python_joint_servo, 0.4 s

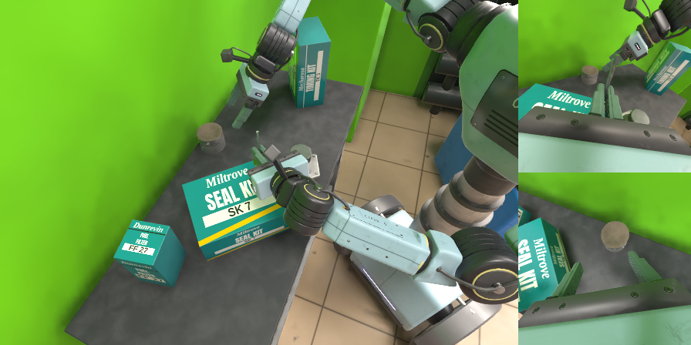R joints -22 111 3 119 -118 46 70, 446 -458 142, 53 -16 -83, -29 -96 1, 83. L joints 53 -15 -45 60 -96 55 -56, 472 -271 180, -5 -96 -27, -100 5 0, 4. Torso joints 228. Camera 658 139 700, -24 -55 -80, -87 48 -7
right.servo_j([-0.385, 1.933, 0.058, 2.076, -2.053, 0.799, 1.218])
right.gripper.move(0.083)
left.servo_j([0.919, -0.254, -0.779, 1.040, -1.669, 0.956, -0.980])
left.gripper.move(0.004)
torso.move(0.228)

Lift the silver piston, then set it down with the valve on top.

right.servo_j([-0.611, 1.928, 0.177, 1.955, -2.211, 0.760, 1.391])
right.gripper.move(0.095)
left.servo_j([1.055, -0.265, -0.712, 0.922, -1.549, 1.098, -1.056])
left.gripper.move(0.000)
